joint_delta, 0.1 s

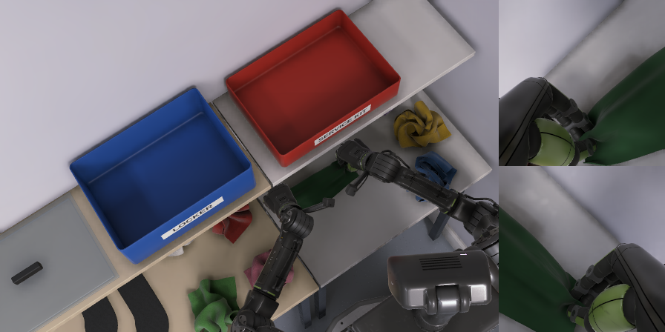R joints 18 25 -27 102 14 -67 24, 522 -177 19, 11 1 -99, 99 13 11, 2, tips 15 36 125, 21 54 126, 4 52 126, -12 54 122, -27 53 110. L joints 41 20 -64 94 10 -70 57, 528 33 18, 10 -1 -99, -98 14 -11, 3, tips 15 -36 125, 21 -55 126, 4 -53 126, -12 -53 122, -28 -52 109. Torso joints 428. Base. Camera -57 321 1932, 36 -13 -92, -55 -83 -10

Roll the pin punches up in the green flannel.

R503497498490499505498498t500503499i500493499m500495500r500495500l500496499 L501498499491503503497497t500494500i500506499m500506500r500505500l501503500 B500500500
